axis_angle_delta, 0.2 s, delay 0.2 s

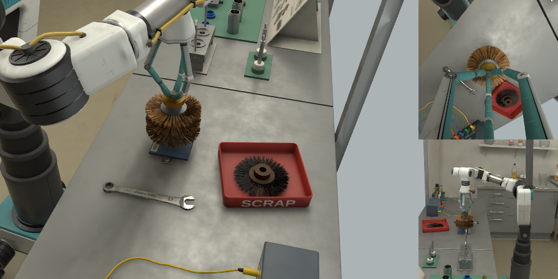R 467 22 167, 1 0 -100, 90 44 0, 12, tips 0 -13 199, 12 6 199, -10 7 199. Base. Camera 764 -742 767, -19 72 -67, 95 32 7

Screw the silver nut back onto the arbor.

position: 0.0 0.1 0.0; rotation: 0.00 0.00 -1.00 58.1; gripper: 0.0; thumb: 0.0 0.9 -0.3; index: -1.3 -0.6 -0.5; middle: 1.2 -0.8 -0.5
base: 0.0 0.0 0.0
